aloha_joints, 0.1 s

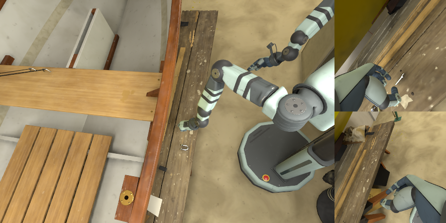R joints 84 34 57 126 14 48 45, 408 13 892, 23 91 -36, 56 -42 -71, 7, tips 13 25 105, 13 53 106, 5 37 62, -8 34 55. L joints 86 4 -31 97 -4 37 49, 405 462 736, 0 1 -100, -70 -72 -1, 12, tips 14 -22 91, 14 -57 91, 5 -37 62, -9 -34 55. Torso joints 777. Camera 6 592 1917, 43 -8 -90, -55 -81 -19
[1.503, 0.077, -0.548, 1.691, -0.067, 0.650, 0.861, 0.15, 0.014, -0.022, 0.091, 0.014, -0.057, 0.091, 0.005, -0.037, 0.062, -0.009, -0.034, 0.055, 1.466, 0.592, 1.004, 2.198, 0.252, 0.844, 0.794, 0.09, 0.013, 0.025, 0.105, 0.013, 0.053, 0.106, 0.005, 0.037, 0.062, -0.008, 0.034, 0.055, 0.777]

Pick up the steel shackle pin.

[1.485, 0.083, -0.535, 1.668, -0.051, 0.645, 0.870, 0.15, 0.014, -0.022, 0.091, 0.014, -0.057, 0.091, 0.005, -0.037, 0.062, -0.009, -0.034, 0.055, 1.437, 0.594, 0.991, 2.188, 0.188, 0.855, 0.750, 0.10, 0.012, 0.025, 0.105, 0.012, 0.054, 0.106, 0.005, 0.037, 0.063, -0.009, 0.034, 0.055, 0.777]
